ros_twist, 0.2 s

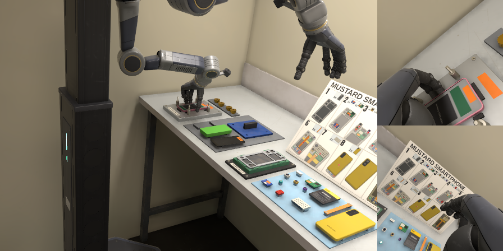R 355 -416 381, 0 0 -100, 100 0 0, 96, tips 15 -12 123, 21 106 124, 4 106 125, -13 107 122, -28 104 102. L 417 217 27, 1 1 -100, -2 -100 -1, 55, tips 15 -12 124, 24 -82 125, 7 -82 126, -10 -43 56, -22 -42 51. Base. Camera -490 -1119 679, 51 75 -42, 85 -51 10

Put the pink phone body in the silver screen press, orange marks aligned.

right_twist: {linear: {x: 0.000, y: 0.000, z: 0.000}, angular: {x: 0.00, y: 0.00, z: 0.00}}
right_gripper: {position: 0.096}
right_thumb: {thumb_x: 0.000, thumb_y: 0.000, thumb_z: 0.000}
right_index: {index_x: 0.000, index_y: 0.000, index_z: 0.000}
right_middle: {middle_x: 0.000, middle_y: 0.000, middle_z: 0.000}
right_ring: {ring_x: 0.000, ring_y: 0.000, ring_z: 0.000}
right_little: {little_x: 0.000, little_y: 0.000, little_z: 0.000}
left_twist: {linear: {x: 0.000, y: 0.004, z: 0.000}, angular: {x: 0.00, y: 0.00, z: -0.02}}
left_gripper: {position: 0.058}
left_thumb: {thumb_x: -0.003, thumb_y: 0.035, thumb_z: 0.002}
left_index: {index_x: 0.001, index_y: -0.028, index_z: 0.002}
left_middle: {middle_x: 0.000, middle_y: -0.028, middle_z: 0.003}
left_ring: {ring_x: 0.000, ring_y: 0.000, ring_z: 0.000}
left_little: {little_x: 0.000, little_y: 0.000, little_z: 0.000}
cmd_vel: {linear: {x: 0.000, y: 0.000}, angular: {z: 0.00}}
